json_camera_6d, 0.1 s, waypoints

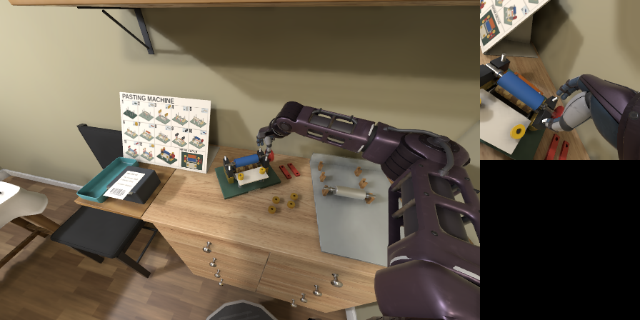R 92 -45 609, 0 73 68, -32 -65 69, 48, tips 13 11 105, 20 72 105, 5 72 105, -8 34 55, -18 33 49. Base. Camera 521, 0 -73 -68
{"arm": {"position": [0.092, -0.045, 0.609], "rotation": [-0.948, 0.217, -0.235, -0.319, -0.646, 0.694], "gripper": 0.048, "thumb": [0.013, 0.011, 0.105], "index": [0.020, 0.072, 0.105], "middle": [0.005, 0.072, 0.105], "ring": [-0.008, 0.034, 0.055], "little": [-0.018, 0.033, 0.049]}, "base": [0.000, 0.000, 0.000]}

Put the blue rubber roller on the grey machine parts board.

{"arm": {"position": [0.050, -0.042, 0.611], "rotation": [-0.955, 0.200, -0.217, -0.295, -0.650, 0.700], "gripper": 0.054, "thumb": [0.013, 0.006, 0.105], "index": [0.020, 0.073, 0.105], "middle": [0.005, 0.073, 0.105], "ring": [-0.008, 0.034, 0.056], "little": [-0.018, 0.033, 0.050]}, "base": [0.000, 0.000, 0.001]}
